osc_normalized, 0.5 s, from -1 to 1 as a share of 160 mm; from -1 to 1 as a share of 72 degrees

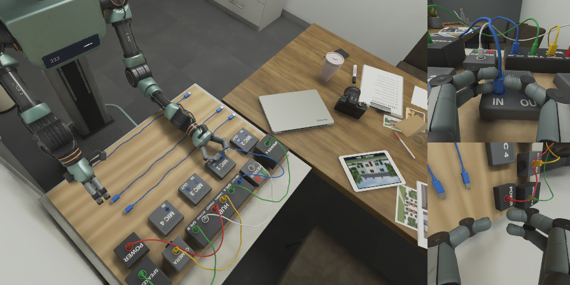R 684 -240 170, 63 0 -78, 78 0 63, 20, tips 0 -19 130, 12 18 130, -12 18 131. L 787 202 56, 99 9 -10, 9 -100 0, 9, tips 0 15 129, 12 -9 130, -12 -13 130. Base. Camera 1096 -254 1006, -34 42 -84, 69 72 8

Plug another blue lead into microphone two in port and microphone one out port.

[0.000, 0.002, 0.000, 0.000, 0.000, 0.000, 0.69, 0.000, 0.000, 0.000, 0.000, 0.000, 0.000, 0.000, 0.000, 0.000, -0.036, -0.004, 0.014, 0.000, 0.000, 0.000, 0.66, 0.000, 0.033, 0.008, 0.000, -0.033, 0.003, 0.000, -0.034, 0.004, 0.000, 0.000, 0.000]
